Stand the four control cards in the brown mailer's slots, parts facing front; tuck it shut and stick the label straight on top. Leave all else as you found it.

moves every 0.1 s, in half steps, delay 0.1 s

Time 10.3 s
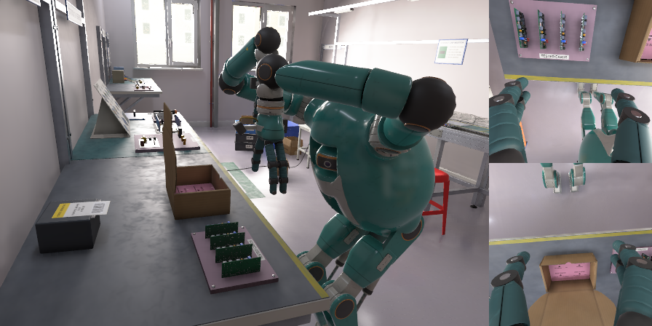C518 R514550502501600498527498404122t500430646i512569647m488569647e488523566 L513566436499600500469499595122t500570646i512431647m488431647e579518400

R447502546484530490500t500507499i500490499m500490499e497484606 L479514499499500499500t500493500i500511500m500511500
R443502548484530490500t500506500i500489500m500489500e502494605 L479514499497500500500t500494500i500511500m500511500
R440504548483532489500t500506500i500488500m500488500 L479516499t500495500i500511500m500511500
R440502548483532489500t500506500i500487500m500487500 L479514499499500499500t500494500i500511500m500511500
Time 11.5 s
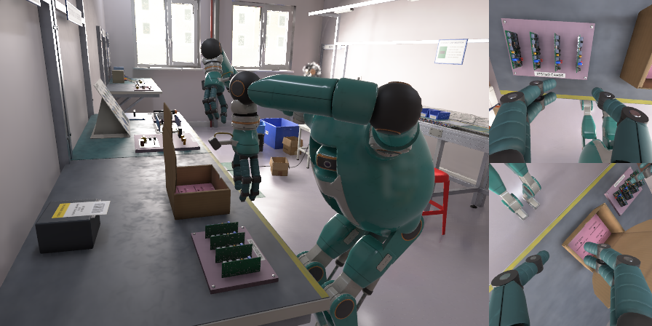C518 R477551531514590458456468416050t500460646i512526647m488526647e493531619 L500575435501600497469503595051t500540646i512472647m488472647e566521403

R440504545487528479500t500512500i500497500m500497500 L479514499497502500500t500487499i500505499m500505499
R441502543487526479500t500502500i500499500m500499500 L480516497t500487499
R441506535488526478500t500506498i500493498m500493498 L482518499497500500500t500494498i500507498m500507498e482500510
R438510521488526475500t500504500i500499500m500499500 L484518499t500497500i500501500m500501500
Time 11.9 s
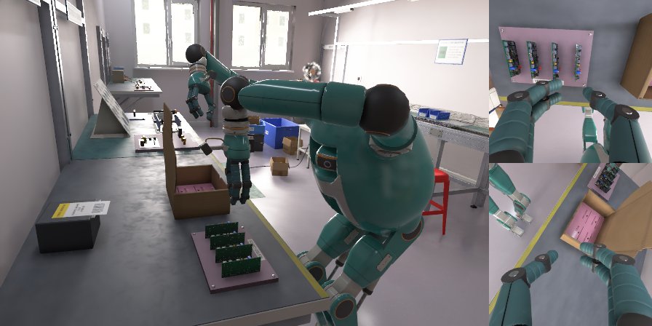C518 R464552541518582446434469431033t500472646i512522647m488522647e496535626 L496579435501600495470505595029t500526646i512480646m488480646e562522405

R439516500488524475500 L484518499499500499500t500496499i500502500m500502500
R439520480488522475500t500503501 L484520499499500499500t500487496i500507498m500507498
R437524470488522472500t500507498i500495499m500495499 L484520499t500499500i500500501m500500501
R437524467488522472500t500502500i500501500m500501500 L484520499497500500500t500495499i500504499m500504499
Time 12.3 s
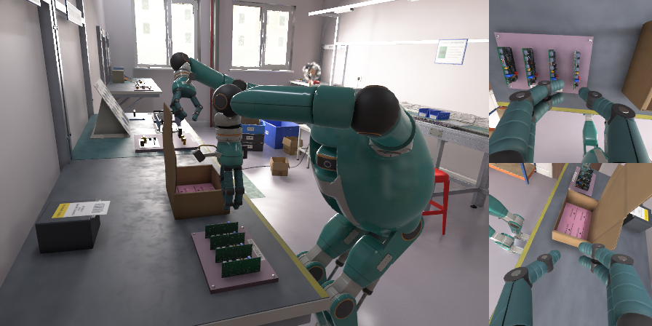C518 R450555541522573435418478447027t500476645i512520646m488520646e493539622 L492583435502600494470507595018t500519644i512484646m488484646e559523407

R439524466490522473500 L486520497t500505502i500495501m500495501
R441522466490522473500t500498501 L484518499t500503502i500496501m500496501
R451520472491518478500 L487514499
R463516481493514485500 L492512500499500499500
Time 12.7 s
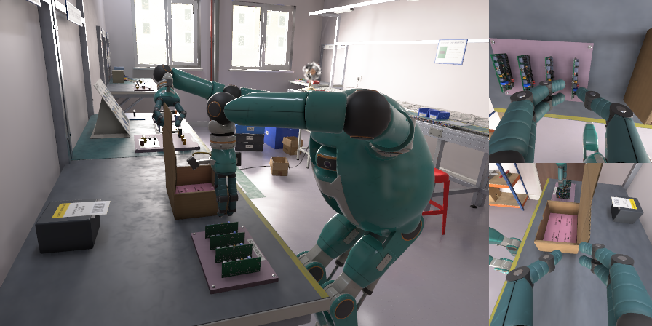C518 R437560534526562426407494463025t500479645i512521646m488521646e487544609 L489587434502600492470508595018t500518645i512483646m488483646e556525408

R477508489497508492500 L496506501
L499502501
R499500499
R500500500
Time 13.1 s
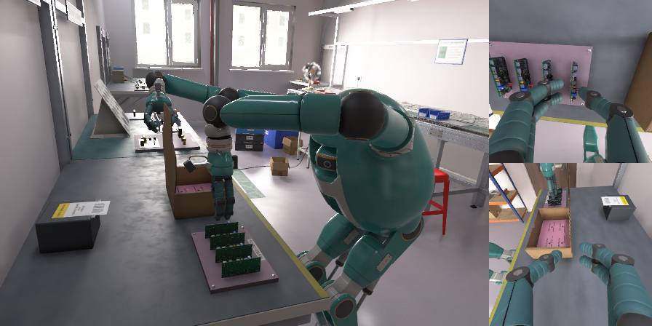C518 R432562531526557422405500469026t500478645i512521646m488521646e485545602 L487589434503600492470509595022t500520646i512481647m488481647e554526409

hold
hold
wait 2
L499512501
L499528504
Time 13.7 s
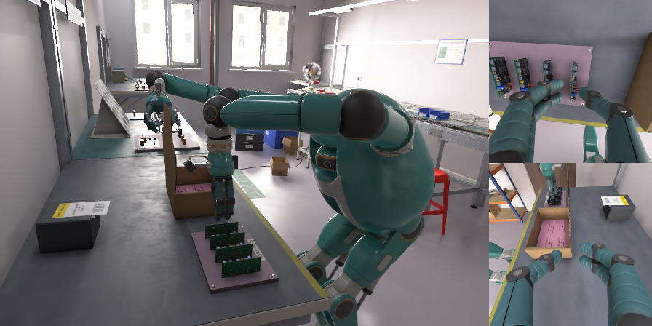C518 R432562531525558422405500469026t500478645i512521646m488521646e485545603 L487589434503600492470509595022t500520646i512481647m488481647e554526409

L499542504
L500546503
L501540501
L500530500
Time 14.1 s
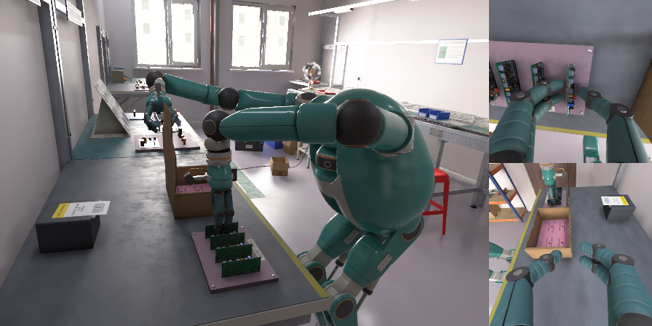C518 R432562531525558422405500469026t500478645i512521646m488521646e485545603 L487598435503600492470509595022t500520646i512481647m488481647e553529409

L500516500
hold
hold
Lt500495500i500504500m500504500
Li500505500m500505500
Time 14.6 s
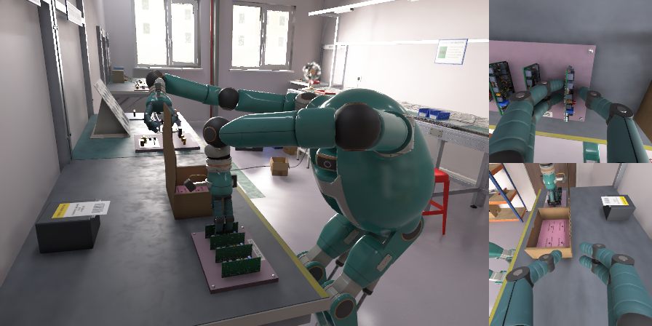C518 R432562531525558422405500469026t500478645i512521646m488521646e485545603 L487601435503600492470509595022t500520646i512481647m488481647e553531409

Lt500494500i500505500m500505500
Lt500494500i500506500m500506500
Lt500495500i500505500m500505500
Lt500494500i500506500m500506500
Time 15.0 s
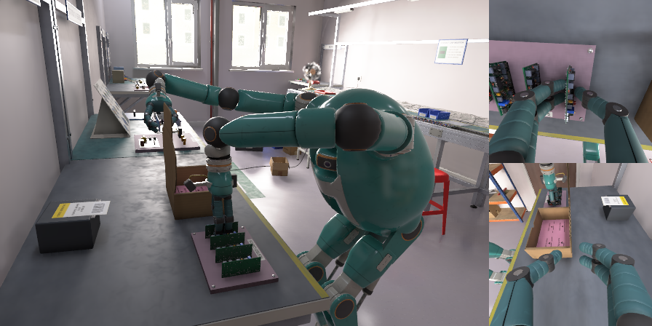C518 R432562531525558422405500469026t500478645i512521646m488521646e485545603 L487601435503600492470509595010t500514646i512486647m488487647e553531409

Lt500497499i500503499m500502499
Lt500492496i500506497m500506497
L500502500t500487493i500509495m500509495
Li500510495m500510495
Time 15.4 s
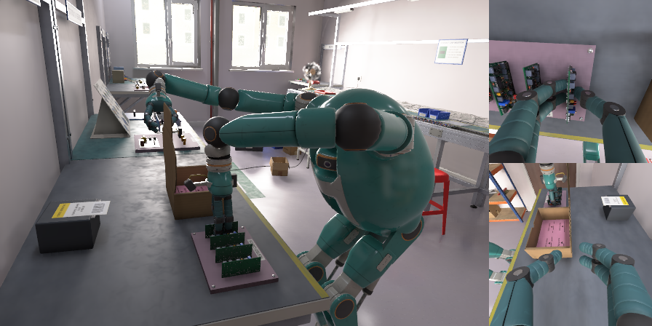C518 R432562531525558422405500469026t500478645i512521646m488521646e485545603 L487601435503600492470509595006t500512646i512488647m488488647e553531409

Lt500487494i500511496m500511496
L500494500
L500486500
L500466500e503482503
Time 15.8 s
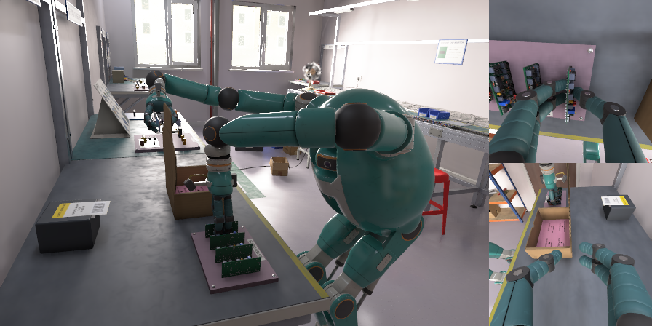C518 R432562531525558422405500469026t500478645i512521646m488521646e485545603 L487600435503600492470509595005t500511645i512489647m488489647e553531409

Re501494504 L500450500e506472503
L500450500
L500460500
L499478499
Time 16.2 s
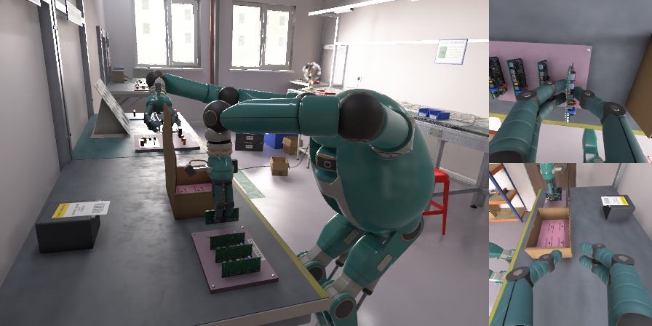C518 R432562531525558422405500469026t500478645i512521646m488521646e485544603 L487590435503600492470509595005t500511645i512489647m488489647e554526409

hold
L500500500
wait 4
L499500501
hold
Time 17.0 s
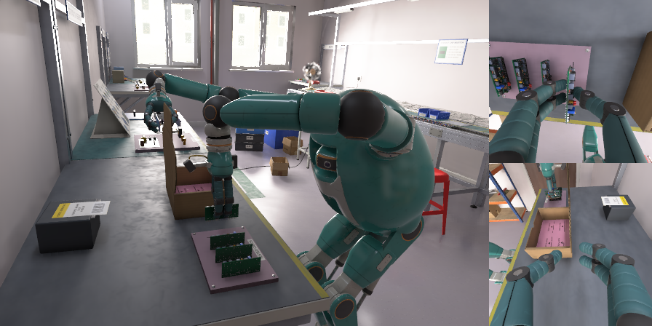C518 R432562531525558422405500469026t500478645i512521646m488521646e485544603 L487589435503600492470509595005t500511645i512489647m488489647e554525409

hold
hold
Lt500486493i500500499m500500499
hold
hold
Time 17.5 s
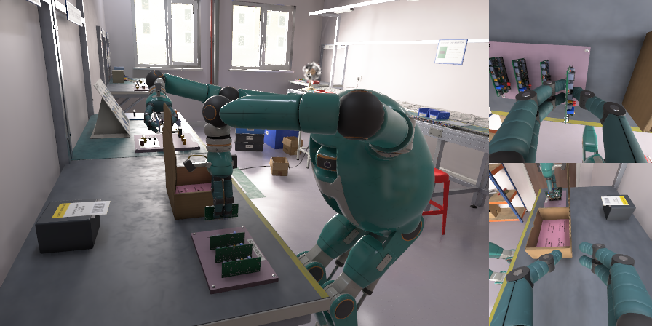C518 R432562531525558422405500469026t500478645i512521646m488521646e485544603 L487589435503600492470509595006t500509644i512486647m488486647e554526410

Lt500489494i500506498m500506498
Lt500489494i500509497m500508498
Lt500489494
Lt500489493
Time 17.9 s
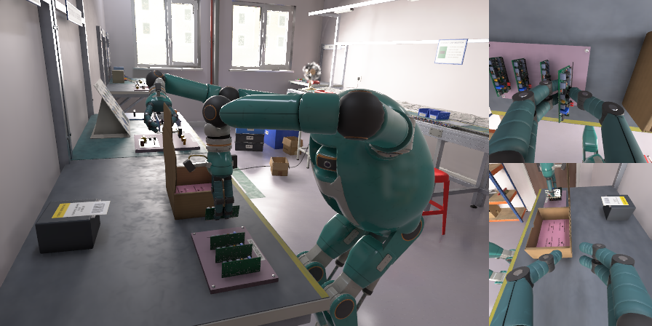C518 R432562531525558422405500469026t500478645i512521646m488521646e485544603 L487589435503600492470509595006t500506643i512483648m488483648e554526410

hold
hold
L499494507500514503500
L497486517502532507500
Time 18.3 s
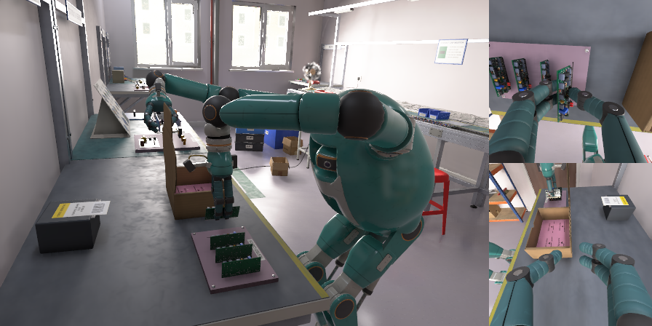C518 R432562531525558422405500469026t500478645i512521646m488521646e485544603 L487589435503600492471509595005t500505642i512483648m488483648e554526410

L495474531500556511500
L492466543500578514500
L490466554496590516500e506488500
L485470564493594518500e503486503
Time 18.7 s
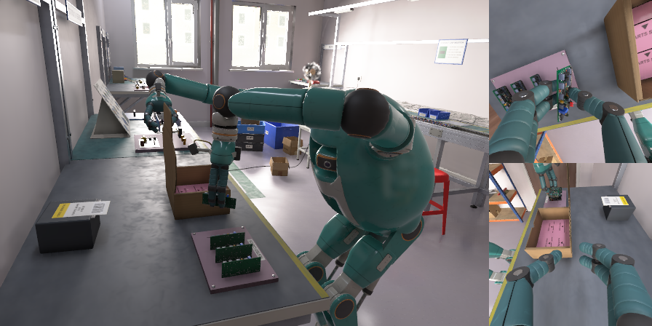C518 R432562531525558422405500469026t500478645i512521646m488521646e485544603 L485583443490599493517508598005t500505642i512483648m488483648e556524409

L480478581490592519500
L475488590486586517500
L466492595486574517500
L459496600489556514500
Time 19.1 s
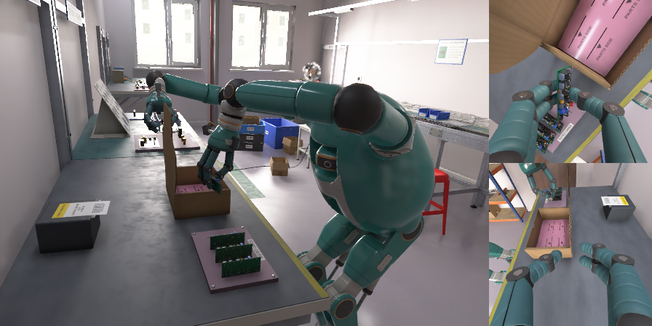C518 R432562531525558422405500469026t500478645i512521646m488521646e485544603 L480578461472596497572523565005t500505642i512483648m488483648e553523411

L452500601492538509500e437498562
L444504601493524507500e432494579
L442506600494518506500
L442510597496518504500
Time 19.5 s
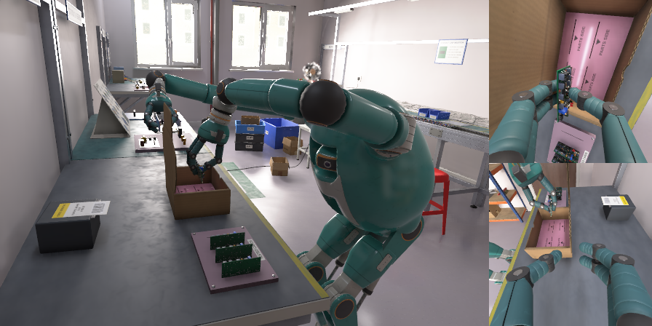C518 R432562531525558422405500469026t500478645i512521646m488521646e485544603 L469579483465594499585532542005t500505642i512483648m488483648e540522424

L442524583496514504500
L443542567496510504500
L453556543
L462558522500502503500
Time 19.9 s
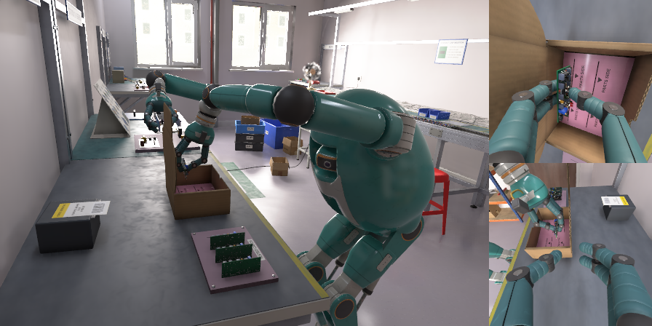C518 R432562531525558422405500469026t500478645i512521646m488521646e485544603 L457585500464593499588535532005t500505642i512483648m488483648e528527442

L478544509
L490524502
L496510499
hold
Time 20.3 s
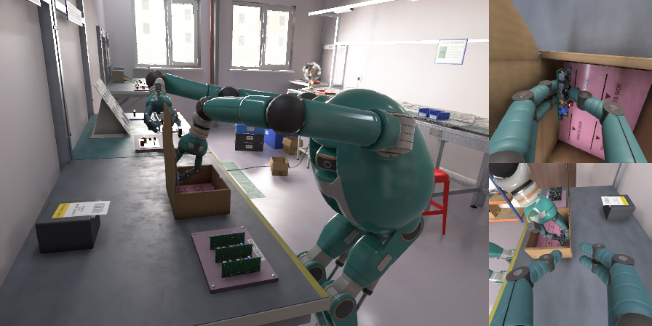C518 R432562531525558422405500469026t500478645i512521646m488521646e485544603 L452594502463593500588535532005t500505642i512483648m488483648e524533447

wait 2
L501502499
L501506499499500504500
L500510497499500507500
L500512497499500507500
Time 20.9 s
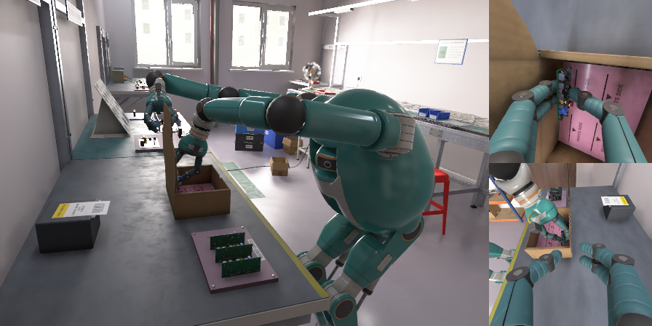C518 R432562531525558422405500469026t500478645i512521646m488521646e485544603 L452594502461592499587537532005t500505642i512483648m488483648e524533447

L501512499497500506500
L501510499497500506500
L501510499499500504500
L500510497
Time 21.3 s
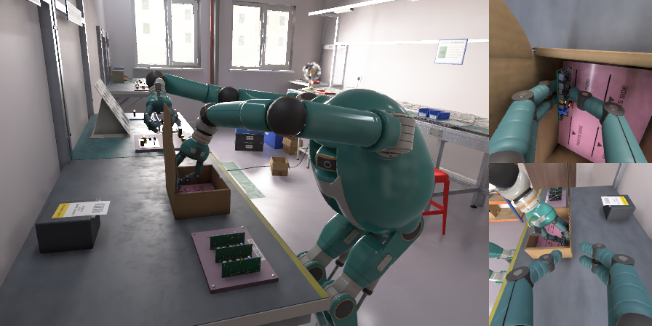C518 R432562531525558422405500469026t500478645i512521646m488521646e485544603 L452597502457590498585541531005t500505642i512483648m488483648e525534446

L501508499
L503504500
L504502501
L504502501
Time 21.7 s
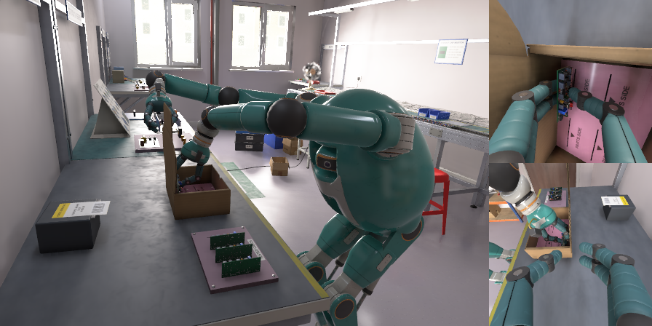C518 R432562531525558422405500469026t500478645i512521646m488521646e485544603 L452598501456590498585542532005t500505642i512483648m488483648e525534445

L503502500
L504502499
L503504497
L503504494
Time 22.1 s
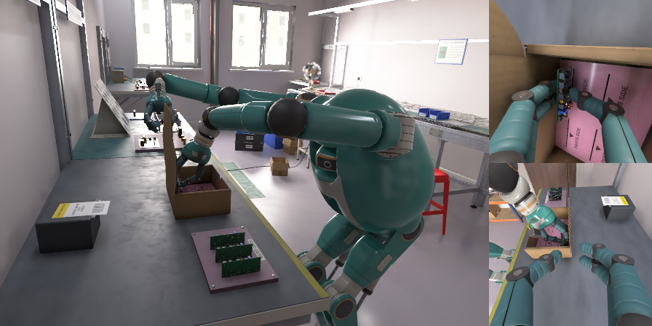C518 R432562531525558422405500469026t500478645i512521646m488521646e485544603 L453599501456590498585542532005t500505642i512483648m488483648e525534445

L500502494
L500502494497500500500
L500504497493500499500
L499504501489500497500
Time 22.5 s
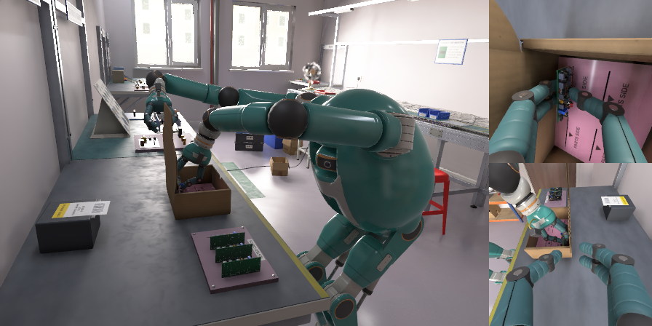C518 R432562531525558422405500469026t500478645i512521646m488521646e485544603 L454600500456590497585542531005t500505642i512483648m488483648e525535444

L499504504487500496500
L497506506486500495500
L499506504490500496500
L500504503496500499500
